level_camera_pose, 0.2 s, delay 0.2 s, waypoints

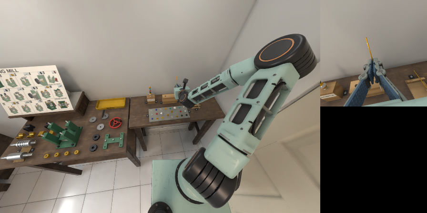R 131 547 631, -6 41 91, 99 -9 10, 1. Base. Camera 732, 0 79 62, 100 0 0
R533637408494541591599491510001 B500500500

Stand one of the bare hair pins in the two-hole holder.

R515636406479502598598500521000
